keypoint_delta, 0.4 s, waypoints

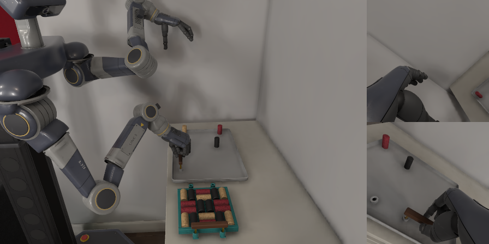R -24 559 829, 0 99 12, 100 0 3, 2, tips 15 34 125, 16 59 126, 7 44 74, -10 40 66, -22 39 59. L -27 184 1132, 31 95 10, -95 30 8, 96, tips 15 12 123, 21 -106 124, 4 -106 125, -13 -107 122, -28 -104 102. Base. Camera 1471, -1 45 89, 100 2 0

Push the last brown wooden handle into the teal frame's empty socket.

R500485500504500500495500500t502522491i504478490m500500495r500500496l501500497 L500500500 B500500500
